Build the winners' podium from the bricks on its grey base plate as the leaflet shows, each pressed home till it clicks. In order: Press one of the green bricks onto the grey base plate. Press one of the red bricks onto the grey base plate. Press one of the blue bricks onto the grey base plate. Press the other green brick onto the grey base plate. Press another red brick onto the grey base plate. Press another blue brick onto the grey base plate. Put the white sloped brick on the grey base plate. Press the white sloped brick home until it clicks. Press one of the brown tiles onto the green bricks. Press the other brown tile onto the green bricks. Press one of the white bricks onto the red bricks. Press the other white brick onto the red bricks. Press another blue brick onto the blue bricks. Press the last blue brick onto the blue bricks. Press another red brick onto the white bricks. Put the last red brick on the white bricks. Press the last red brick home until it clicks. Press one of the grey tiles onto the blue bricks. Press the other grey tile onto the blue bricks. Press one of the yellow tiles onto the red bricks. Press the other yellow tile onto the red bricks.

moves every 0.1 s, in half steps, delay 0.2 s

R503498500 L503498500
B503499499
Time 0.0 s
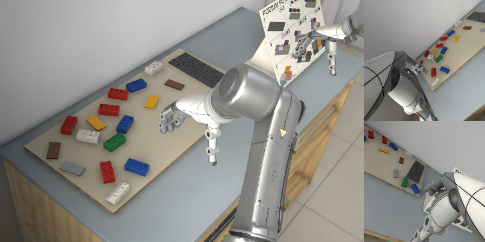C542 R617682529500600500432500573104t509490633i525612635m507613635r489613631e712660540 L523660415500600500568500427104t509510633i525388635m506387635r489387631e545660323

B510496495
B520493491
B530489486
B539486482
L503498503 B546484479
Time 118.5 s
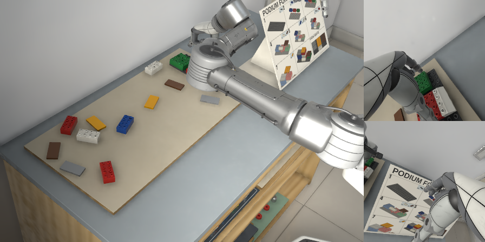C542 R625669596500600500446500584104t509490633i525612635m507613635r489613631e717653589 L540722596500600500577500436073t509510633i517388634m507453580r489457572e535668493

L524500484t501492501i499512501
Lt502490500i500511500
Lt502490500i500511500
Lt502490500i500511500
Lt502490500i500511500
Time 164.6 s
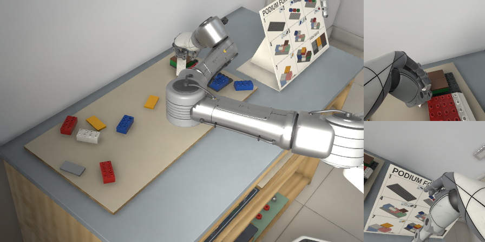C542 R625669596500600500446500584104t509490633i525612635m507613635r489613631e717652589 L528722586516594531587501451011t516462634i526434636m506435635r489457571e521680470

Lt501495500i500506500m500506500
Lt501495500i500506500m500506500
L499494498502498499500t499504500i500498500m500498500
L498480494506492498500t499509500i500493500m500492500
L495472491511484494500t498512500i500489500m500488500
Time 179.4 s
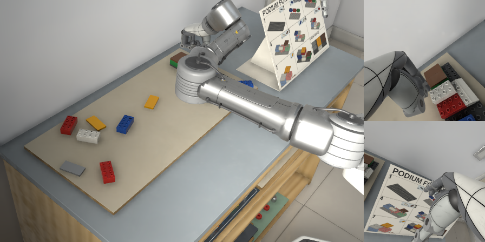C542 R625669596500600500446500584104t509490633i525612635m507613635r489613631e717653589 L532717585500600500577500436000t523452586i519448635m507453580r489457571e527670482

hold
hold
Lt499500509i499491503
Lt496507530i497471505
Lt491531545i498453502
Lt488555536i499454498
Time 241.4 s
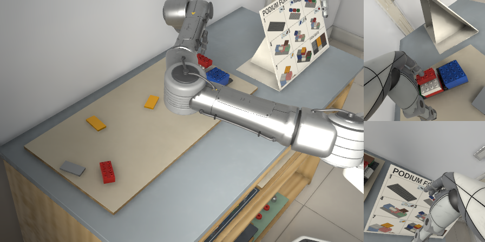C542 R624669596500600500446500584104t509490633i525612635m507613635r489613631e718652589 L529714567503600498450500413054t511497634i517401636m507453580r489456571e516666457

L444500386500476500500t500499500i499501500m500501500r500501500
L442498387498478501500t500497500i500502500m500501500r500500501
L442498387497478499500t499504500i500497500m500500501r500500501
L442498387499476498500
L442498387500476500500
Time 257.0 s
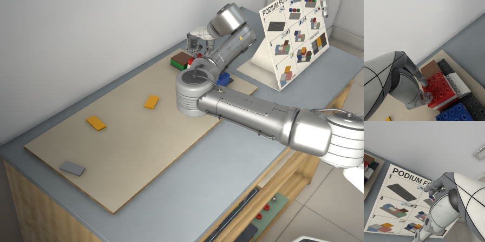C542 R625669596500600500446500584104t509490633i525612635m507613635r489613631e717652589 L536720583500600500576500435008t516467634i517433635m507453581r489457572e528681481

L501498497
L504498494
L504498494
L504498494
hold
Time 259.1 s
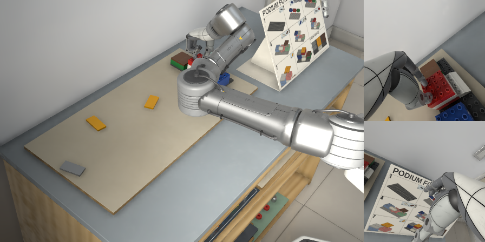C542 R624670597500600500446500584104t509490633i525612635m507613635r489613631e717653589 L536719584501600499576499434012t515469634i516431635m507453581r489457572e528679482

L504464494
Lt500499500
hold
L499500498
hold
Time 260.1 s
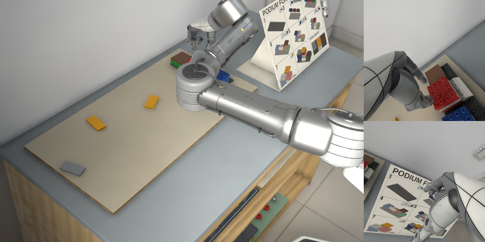C542 R625669596500600500446500584104t509490633i525612635m507613635r489613631e717652589 L536712583500600500576500434038t512485636i515409638m507453581r489457572e527676482

hold
hold
hold
hold
L484488476500506500500t501496501i500502501
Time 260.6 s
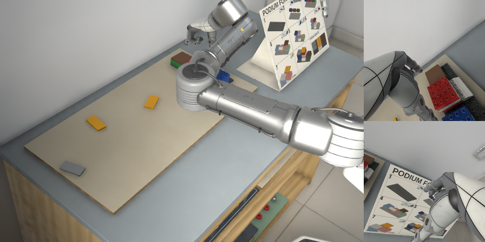C542 R625669596500600500446500584104t509490633i525612635m507613635r489613631e717652589 L536712583500600500576500434074t509510633i516388634m507453581r489457572e527676482

L466480449500514500500t501492501i500505501e468488444
L448484424500520500500t502490501i500508501e456488412
L436490409500522500500t502489500i500509500e454488396
L431496402499524498500t502490500i500506499
L428498399499526498500t502490496
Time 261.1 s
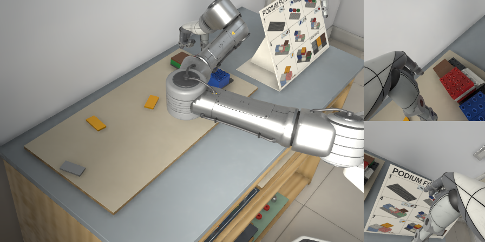C542 R625669596500600500446500584104t509490633i525612635m507613635r489613631e717652589 L526709569499600500566501425058t510499634i516398637m507453581r489457572e518673464

L428496399499526498500t502490493i500504499
L429498398499526498500t503490490i500507496
L429498398500528500500t502491491i500510493
L430498400500526500500t501497495i500510490e502464392
L429498398499526498500t500498498i500509492
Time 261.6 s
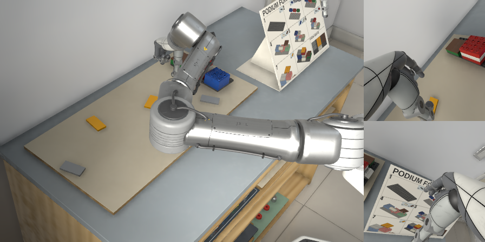C542 R624669596500600500446500584104t509490633i525612635m507613635r489613631e717653589 L504709540499600500543500410033t514481623i516412630m507453581r489457572e512669430

L430498400499526498500i500504495
L430498400500526500500i500504498
L430496400500526500500t500499500
L430498400499526498500t500498500
L430498400497526499500t500500501
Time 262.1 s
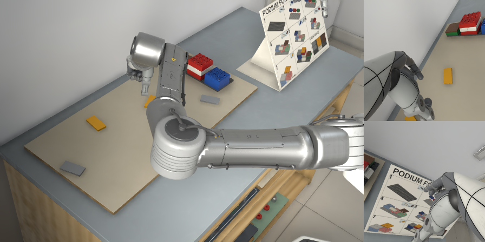C542 R624669596500600500446500584104t509490633i525612635m507613635r489613631e717653589 L486709515500600500522500402029t514481622i517420624m507453581r489457572e517658406

L431498402498526501500t500498500i501504499m500500499r500500499
L432498400500526500500t500500499i500501500r500500499
L432498400500526500500t500500499
L432498400498526501500t500499500i499498501r500500501
L433504401497526499500m500500501r500500501
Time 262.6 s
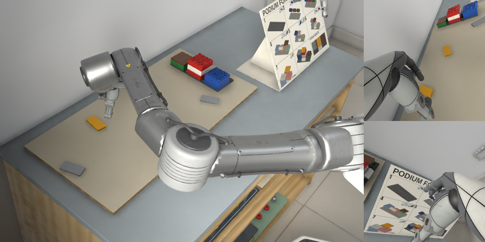C542 R624669596500600500446500584104t509490633i525612635m507613635r489613631e717653589 L467709488500600501498501400026t515480622i517422623m507453580r489457571e520654396

L434516405497526499500i500499500e485528529
L443538417497526499500e481538541
L455558432496524501500e477546547
L472566455496520501500
L487562477496516500500
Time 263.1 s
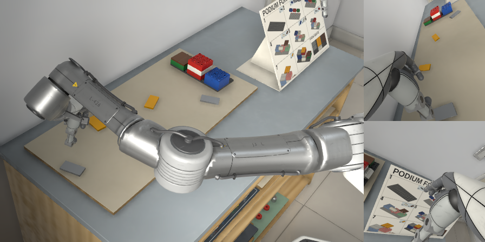C542 R624669596500600500446500584104t509490633i525612635m507613635r489613631e717652589 L450717465500600502474502403026t515479622i517420624m507453581r489457572e517661402

L496550491496512500500
L501538497496508501500
L504522499498504501500
hold
hold
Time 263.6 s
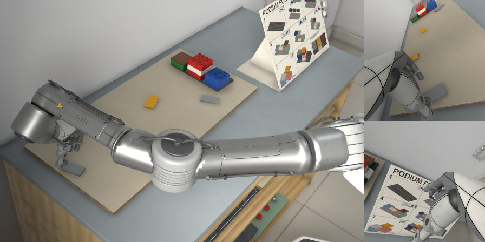C542 R624669596500600500446500584104t509490633i525612635m507613635r489613631e717652589 L447729462500600500465500406026t515479622i517420624m507453581r489457572e515669408

hold
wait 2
L504496500
hold
L504496500
hold
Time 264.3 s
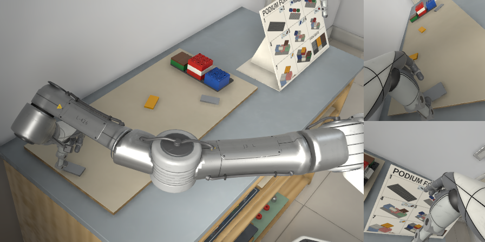C542 R624669596500600500446500584104t509490633i525612635m507613635r489613631e717652589 L447729462500600500465500406026t515479622i517420624m507453581r489457572e515669408

hold
L504526499
L504552499
L504550499
L504530499
L504514500
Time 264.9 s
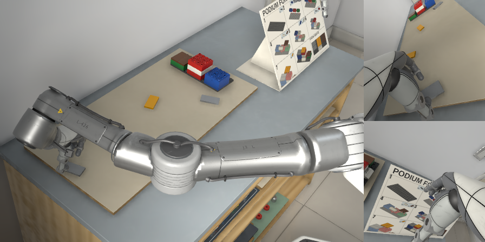C542 R624669596500600500446500584104t509490633i525612635m507613635r489613631e717652589 L448737462501600500465500406026t515479622i517420624m507453581r489457572e515673409

hold
L504496499
hold
hold
hold
Lt500497500i500504500
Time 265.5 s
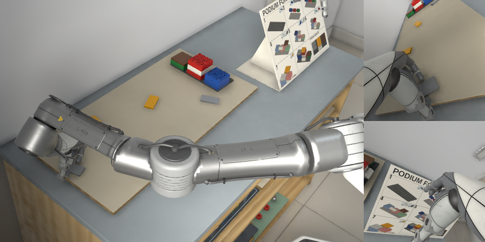C542 R624669596500600500446500584104t509490633i525612635m507613635r489613631e717652589 L448740462500600500465500406026t515479622i517420624m507453581r489457572e515674409

Lt501495500i501505500
Li501505500
Lt501495500i501505500
Lt501495500i501505500
Lt501495500i500505500
Lt501495500i500505500
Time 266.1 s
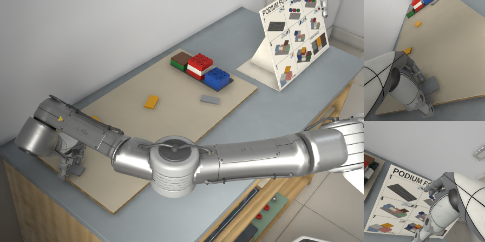C542 R624669596500600500446500584104t509490633i525612635m507613635r489613631e717652589 L448740462500600500465500406017t516473622i518427624m507453581r489457572e515674409

Lt500499500i500501500
Lt500496498i500504498m500500498r500500498
Lt501495498i501505498m500500496r500500497
L503494501t501494498r500500497
L502486499t501493498i501506498m500500497r500500497
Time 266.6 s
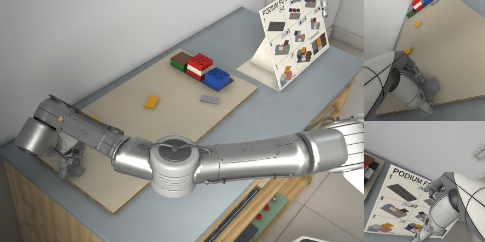C542 R624669596500600500446500584104t509490633i525612635m507613635r489613631e717652589 L448740462500600500465500406013t516471622i518430624m507453579r489457570e515674409

L504474499t501492499i501507498m500500497r500500497
L504464500500502500500t500492498i501508497m500500497r500500497
L508452503500504500500t500491498m500500497r500500497
L512440510499504498500t500491497i501509496m500500497r500499497
L529430525499504498500
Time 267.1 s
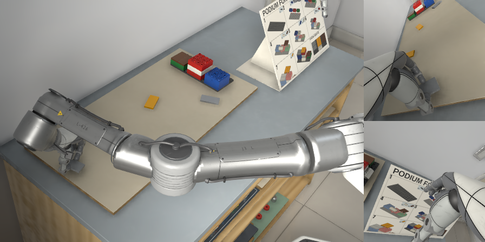C542 R624669596500600500446500584104t509490633i525612635m507613635r489613631e717652589 L448731463501600500463500407013t516470623i518430624m507453573r489457565e515671409

L547428546499506498500t501491498m500500497r500499497
L567440564499508496500t501491498m500500497
L580462581500508496500t500491498r500499498e504480494
L585482590500508496500t500491497m500499498e500488504
L588494591500508496500t500491497r500498499
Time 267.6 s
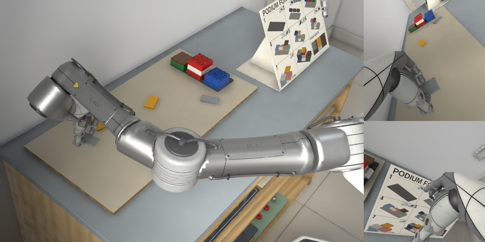C542 R624669596500600500446500584104t509490633i525612635m507613635r489613631e717652589 L461717476502600499458500409013t516470623i518430624m507453569r489455561e516663405

L588498591500506496500t500491497m500499499
L590498590500506496500t500491497
L590498590500508496500t500491497
L590498592500508496500t500491497e488516547
L588500591500508496500t500491497e488520554
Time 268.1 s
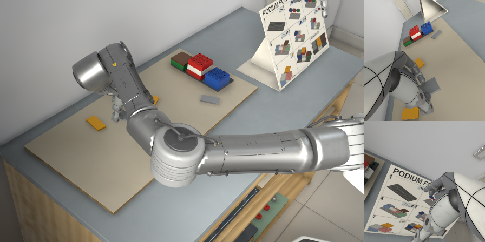C542 R624669596500600500446500584104t509490633i525612635m507613635r489613631e717652589 L487717503506600497451500413014t516470623i518430624m507452568r489453560e515665409

L588498591500508496500t500491497e490524559
L588498591500508496500t500491498e489522568
L588498591500508496500t500491498
L587496589501508497500t500491497
L589496588501506497500t500491497
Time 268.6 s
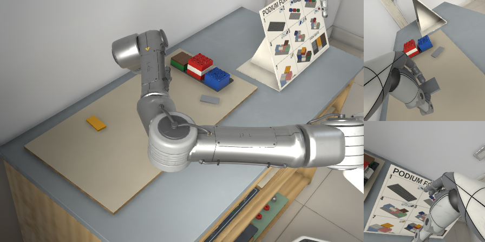C542 R624669596500600500446500584104t509490633i525612635m507613635r489613631e717652589 L509717526509599495446501416014t516470623i518430624m507452568r489453560e513670425

L589498588499506496500t500491497
L588498591499508496500t500491497e509514597
L587498589501508497500t500491497
L589498588501508497500t500491497
L582500582499506498500t500491497
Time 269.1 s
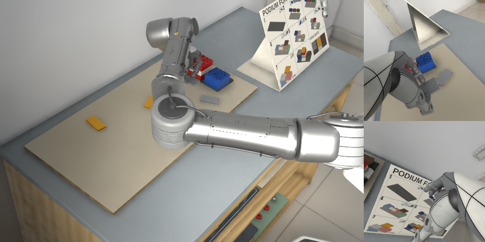C542 R624669596500600500446500584104t509490633i525612635m507613635r489613631e717652589 L532717550512599493440501420014t516470623i518430624m507452568r489453560e514674449

L573502575499506498500t500491497
L559508559501504497500t500491497e524508570
L543516541502504499500t500491497
L526516524502502499500t500491498
Lt500491498
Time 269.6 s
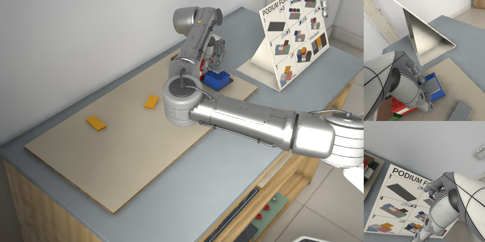C542 R625669596500600500446500584104t509490633i525612635m507613635r489613631e717652589 L551719569513599490435502424014t516470622i518430624m507452568r489453560e521677469

L502500499t500491497
Lt500491497
Lt500491497
Lt500491497
Lt500491497
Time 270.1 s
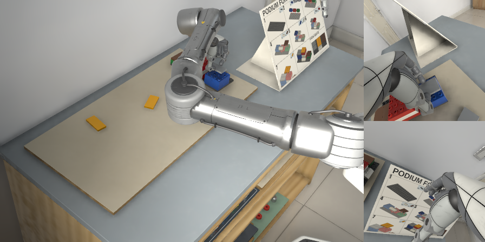C542 R625669596500600500446500584104t509490633i525612635m507613635r489613631e717652589 L552720570514599491435502424014t516470622i518430624m507452568r489453560e521678470

L499500496t500491497
Lt500491497
Lt500491497
L499498498t500491497
Lt500491497
L501498497501500502500t499491498
L503502497507498506500t499491498
L505506496510498509500t499491497
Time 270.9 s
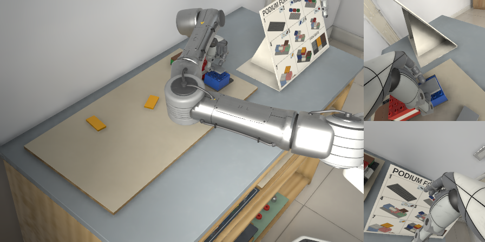C542 R624669596500600500446500584104t509490633i525612635m507613635r489613631e717652589 L551720570513599491435502424014t516470622i518430624m507452568r489453560e521678470

L503518497507498506500t499491497
L502530499t499491497
L503530501t499491497
L501518502t499491497
L499506498t499491497
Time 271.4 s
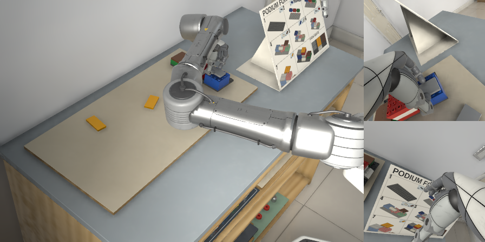C542 R625669596500600500446500584104t509490633i525612635m507613635r489613631e717652589 L552726570509599496436503423014t516471622i518430624m507452568r489453560e521681467

L498502494t499491497
L500500494501500502500t499491497
L502500493t499491498i502509497
L503500497t499491498
L506500498t499491498
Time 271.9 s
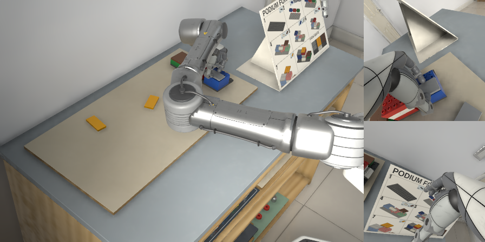C542 R625669596500600500446500584104t509490633i525612635m507613635r489613631e717652589 L551727570509600496436503423014t516470622i518430624m507452568r489453560e520681467

L504500500t499491498
L503500503t499491497
L501500502t499491497i501508497
L501500497t499490497
Lt499490497
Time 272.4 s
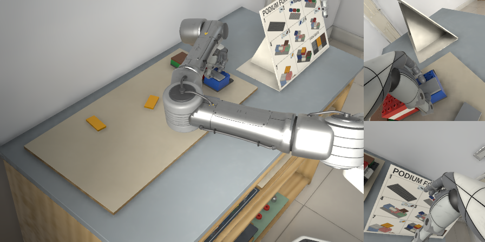C542 R625669596500600500446500584104t509490633i525612635m507613635r489613631e717652589 L551727570509600496437502423014t516471622i519430624m507452568r489453560e521682467

L501500497t499490497
Lt499491497
Lt499490497
Lt499493498i501506498
Lt500498499i500502499
L501498497t500501500i500499500
hold
L501494497t500502500i500499500
L501484497i500498500
L502476499t499503500i499496500m500501502r500501502
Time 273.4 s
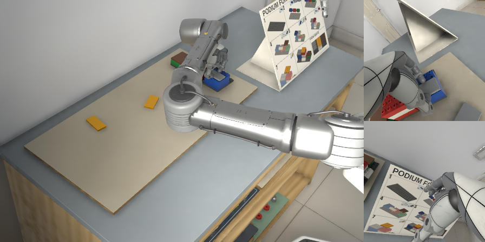C542 R624669596500600500446500584104t509490633i525612635m507613635r489613631e717652589 L551727570509600496436502423016t516472622i518429624m507452568r489453560e520682467

L502482499t500502500m500501506r500501505
Lt500501500m500502508r500501506
Lm500501508r500501506
Lm500500506r500501505
Lt500498500i500502500m500499504r500502505
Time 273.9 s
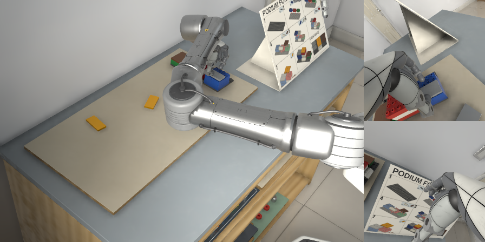C542 R624669596500600500446500584104t509490633i525612635m507613635r489613631e717652589 L551724570509600496436502423018t516474622i517425624m507454577r489455567e520680467

L502498499505504509500t501495500i501505500
L503500501509506518500t501492500i501509500
Li501505500
L502500499502500506500t501495500i501505500
L501500497501500502500t500498500i500501500
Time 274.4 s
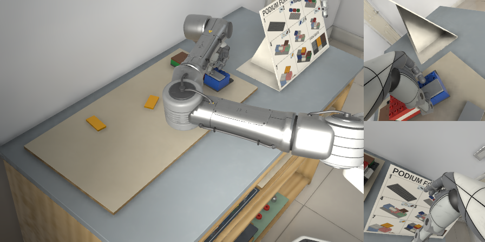C542 R625669596500600500446500584104t509490633i525612635m507613635r489613631e717652589 L551724570501600500434500425008t517467622i518432624m507453580r489457571e520680467

L501500497t500495499i500506498r500500499
L501504497t500499500i500502500r500499500
L501512497t500498499i500502499r500499500
L501520497t500493498i501506498m500500498r500500498
L502524499t500499500i500501500m500500501r500501500
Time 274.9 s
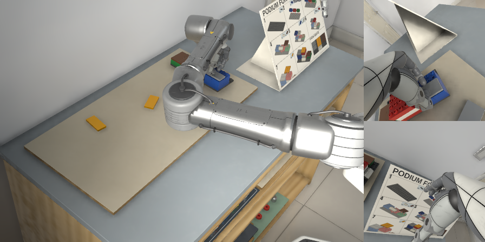C542 R625669596500600500446500584104t509490633i525612635m507613635r489613631e717652589 L551726570500600500434500425003t517463622i519436623m507453580r489456571e520680467

L499528498t500497499i501504499m500500499r500500499
L499536496t499498500i500502500m500500496r500500497e503512503
L499534496t500498501m500500496
Lt500496501i500502501m500500497r500500497
Lt500496501i500502501m500500497r500500497
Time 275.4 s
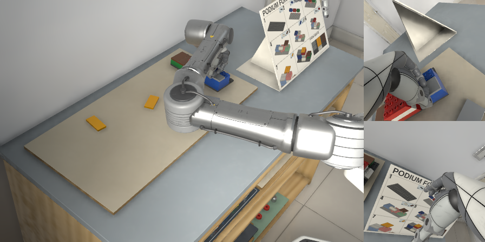C542 R625669595500600500446500584104t509490633i525612635m507613635r489613631e717652589 L551729571500600501434500425000t519458619i520443619m507453576r489456568e520681467

Lt500496501m500500497r500500497
L501524497t500497500i500500501
L501500497t499503502i499494503m500500501r500500501
L500474496500498500500t497513503i497484504m500499504r500500504
L499456481500488500500t496520503i496478504m500499505r500500506
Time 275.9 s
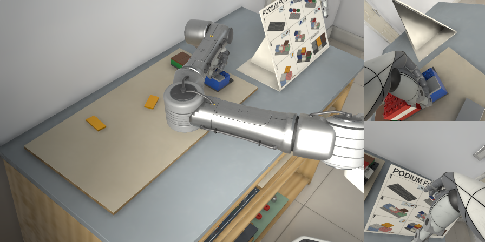C542 R624670596500600500446500584104t509490633i525612635m507613635r489613631e717652589 L551728571500600499434500425000t518459619i520442621m507453573r489456565e520681467

L497452458500476500500t497517502i497482502m499499504r500500505
L492470434502464499500m499501504
L487492421502458499500
L487514426500458500500i500499500
L491528442500462500500
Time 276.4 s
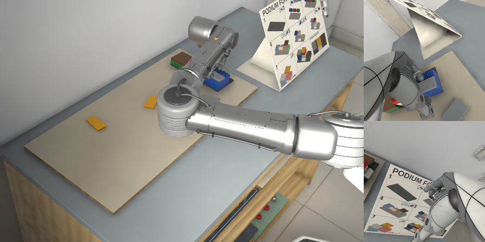C542 R625669596500600500446500584104t509490633i525612635m507613635r489613631e717652589 L549721558500600500455500411025t515478622i517420624m506453580r489456571e515676451

L495536465500470500500
L500536483499478498500
L502522493
L501506497500496500500
hold
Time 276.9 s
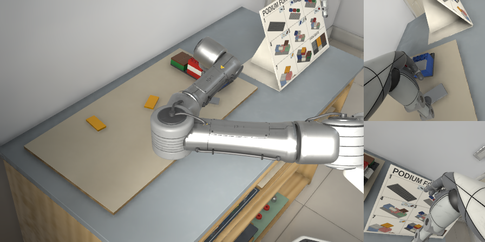C542 R624669596500600500446500584104t509490633i525612635m507613635r489613631e717652589 L548729550501600500479500402025t515478622i517420624m506453580r489456571e514680441

hold
L502528499
L502554499
L501552497
L501534497
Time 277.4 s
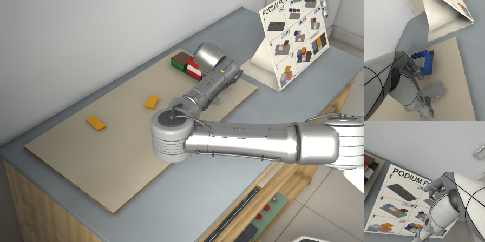C542 R625669596500600500446500584104t509490633i525612635m507613635r489613631e717652589 L548735550500600500479500402025t515478622i517420624m506453580r489456571e514684441

L502516499
hold
hold
hold
hold
hold
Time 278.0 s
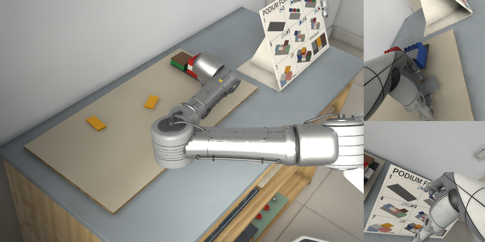C542 R624669596500600500446500584104t509490633i525612635m507613635r489613631e717652589 L548740550501600500479500402024t515478622i517421624m506453580r489456571e515687441

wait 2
Lt501497500i501504500
Lt501495500i501505500
Li501505500
L502498499t500496500i500505500
Lt501496500i500505500
Lt500496500i500505500
Lt501496500i501505500
Lt500501500i501505500
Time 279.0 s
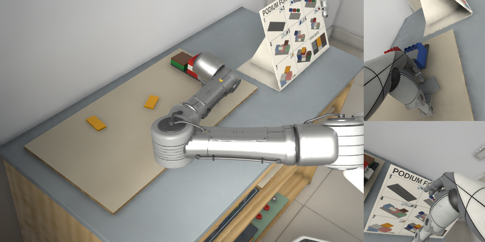C542 R624669596500600500446500584104t509490633i525612635m507613635r489613631e717652589 L548739550500600500479500402014t516471622i518429624m506454580r489456571e515687441

Lt500498500i500503499
Lt500495499i500505498m500499498r500500498
L501496497m501500497r500500497
L501488497t501492498i501505498m501500496r500500497
L502480499t501492498i501506498m500500497r500500497
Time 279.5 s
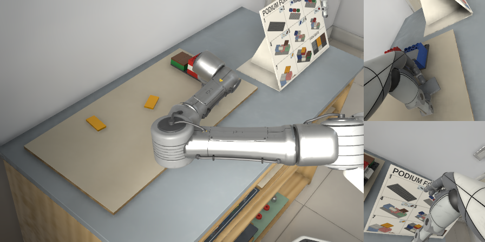C542 R624669596500600500446500584104t509490633i525612635m507613635r489613631e717652589 L548739550500600500479500402013t516471623i518431624m506453579r489456570e515687441

L502472499t501491498i501507497m500500497r500500497
L502464499498504501500t501491497i501509496m500500497r500500497
L500452500499508498500
L504440509500516494500t501491497m500500497r500499497
L509428524499526492500
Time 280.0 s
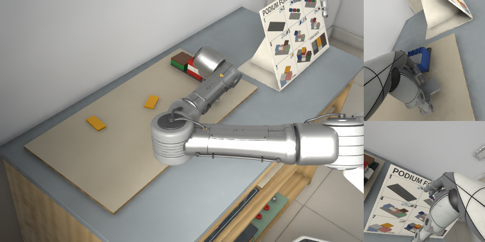C542 R624669596500600500446500584104t509490633i525612635m507613635r489613631e717652589 L548731550501600500477500403013t516470622i518430624m507453573r489456565e514682441

L517432549496534491500t501491498m500500497r500499497
L525450576496538489500
L530472591495536487500t501491498m500499498r500499498
L530492585496532489500
L526506567497526493500
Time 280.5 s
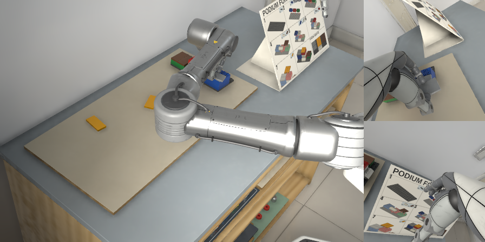C542 R624669596500600500446500584104t509490633i525612635m507613635r489613631e717652589 L553717565510599495449501414013t516471623i518430624m507453570r489455561e518675461

L520514546500520494500m500499499r500499499
L513516527500514496500
L504508509500506500500
L502500499
hold
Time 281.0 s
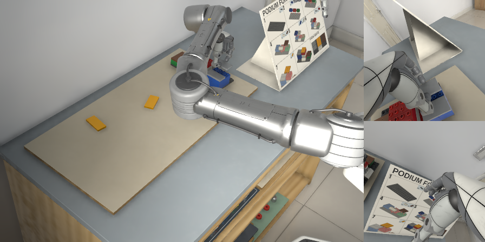C542 R625669596500600500446500584104t509490633i525612635m507613635r489613631e717652589 L557720577515598491435503424014t516471623i518430624m507451568r489453560e525679477

hold
hold
hold
L497500499
hold
hold
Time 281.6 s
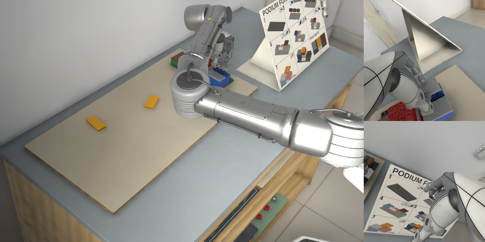C542 R625669596500600500446500584104t509490633i525612635m507613635r489613631e717652589 L557720577514599491435502424014t516471623i518430624m507451568r489453560e525679477

hold
L502516495503498501500
L502532495503496503500
L504530494
L504518494
L501508491
